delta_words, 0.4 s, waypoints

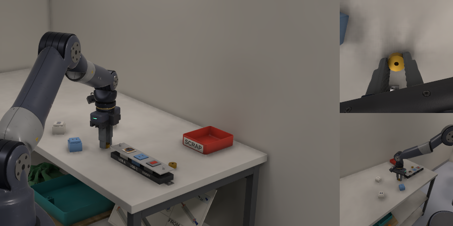R -197 755 1780, 0 100 0, 51 0 86, 24. Base. Camera 772, 1 34 94, 100 -3 0

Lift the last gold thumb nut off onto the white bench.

R down 1 tipaway 0 open 12 B500500500
